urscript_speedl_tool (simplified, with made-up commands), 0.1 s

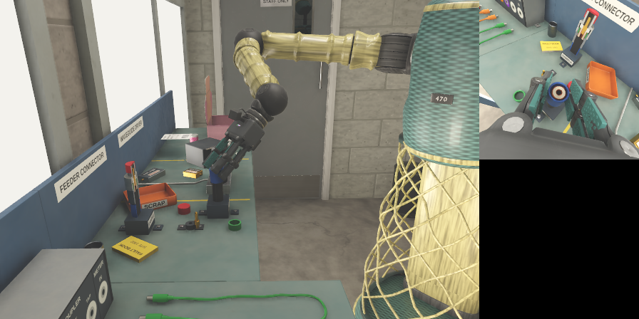R -66 316 851, -64 68 -37, -50 0 86, 35. Base. Camera 449, -1 33 94, 100 3 0

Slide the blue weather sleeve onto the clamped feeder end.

speedl(in_tool([-0.086, -0.003, 0.074, 0.00, 0.00, 0.00]), a=5)
rq_move(193)
set_base([0.000, 0.000, 0.00])
